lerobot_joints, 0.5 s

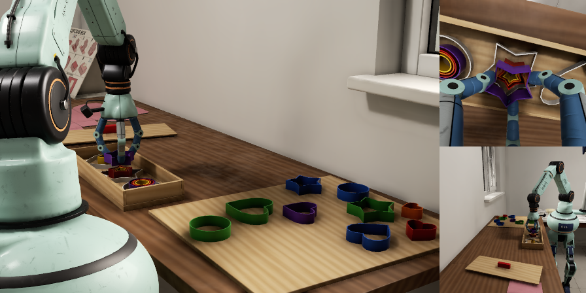R joints 40 36 96 7 44 -25, 391 -335 915, -1 2 -100, 94 -33 -2, 50, tips 0 -35 147, 28 16 146, -27 16 146. Torso joints 291. Base. Camera -955 249 1325, 81 -53 -26, -54 -84 0
{"j1.pos": 39.7, "j2.pos": 35.7, "j3.pos": 96.4, "j4.pos": 6.9, "j5.pos": 44.0, "j6.pos": -25.1, "grip.pos": 35, "thumb_x.pos": 0.0, "thumb_y.pos": -35.0, "thumb_z.pos": 147.0, "index_x.pos": 28.0, "index_y.pos": 15.8, "index_z.pos": 145.7, "middle_x.pos": -27.1, "middle_y.pos": 16.0, "middle_z.pos": 146.4, "t1.pos": 290.7, "forward.pos": 0.0, "left.pos": 0.0, "turn_left.pos": 0.0}

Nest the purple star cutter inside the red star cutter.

{"j1.pos": 39.9, "j2.pos": 37.6, "j3.pos": 96.3, "j4.pos": 8.1, "j5.pos": 41.7, "j6.pos": -25.3, "grip.pos": 24, "thumb_x.pos": 0.0, "thumb_y.pos": -27.0, "thumb_z.pos": 145.3, "index_x.pos": 26.8, "index_y.pos": 13.1, "index_z.pos": 145.6, "middle_x.pos": -24.3, "middle_y.pos": 9.1, "middle_z.pos": 145.3, "t1.pos": 290.7, "forward.pos": -0.1, "left.pos": 0.0, "turn_left.pos": 0.0}
